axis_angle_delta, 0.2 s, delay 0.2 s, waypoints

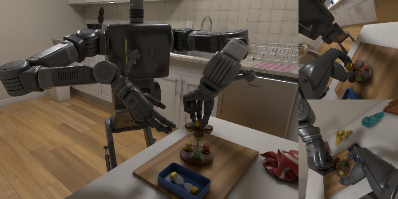R 456 -28 175, -10 83 -55, 95 -9 -31, 80, tips 15 -1 124, 24 94 125, 7 94 125, -10 40 66, -22 39 60. L 471 85 147, -1 0 -100, 100 -3 -1, 24, tips 14 -27 124, 24 -66 125, 6 -67 125, -10 -43 56, -22 -42 51. Base. Camera 1035 -265 463, -89 28 -35, 30 95 0

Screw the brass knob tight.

right position: 0.0 0.0 0.0; rotation: -0.50 0.27 -0.82 0.1; gripper: 8.0; thumb: 0.0 0.0 0.0; index: 0.0 0.0 0.0; middle: 0.0 0.0 0.0; ring: 0.0 0.0 0.0; little: 0.0 0.0 0.0
left position: 0.0 0.2 0.0; rotation: 0.01 0.00 1.00 54.8; gripper: 3.3; thumb: 0.1 0.4 0.0; index: -0.1 -0.5 0.0; middle: 0.0 -0.4 0.0; ring: 0.0 0.2 0.6; little: 0.0 0.1 0.3
base: 0.0 0.0 0.0
